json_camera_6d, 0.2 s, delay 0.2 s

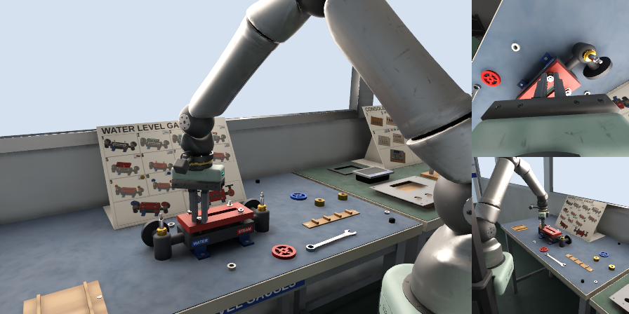R -83 138 782, 0 97 24, -98 -4 19, 12. Camera 1262, 0 -97 -24
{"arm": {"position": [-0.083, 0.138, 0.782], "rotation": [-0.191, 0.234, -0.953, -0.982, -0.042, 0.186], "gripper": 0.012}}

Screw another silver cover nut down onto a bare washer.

{"arm": {"position": [-0.083, 0.137, 0.782], "rotation": [-0.904, 0.108, -0.414, -0.428, -0.209, 0.879], "gripper": 0.000}}
